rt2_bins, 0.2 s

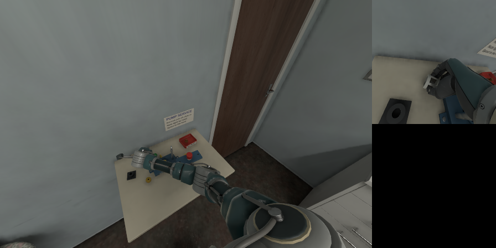R 660 -23 927, 16 17 -97, 89 -46 7, 26, tips 15 25 125, 21 65 126, 4 68 125, -12 62 122, -28 67 109. Base. Camera 128 -44 1621, 66 -37 -65, -49 -87 0

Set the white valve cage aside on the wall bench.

0 127 128 129 127 129 128 230 128 134 127 128 125 128 128 127 128 128 128 128 128 127 128 128 128 128
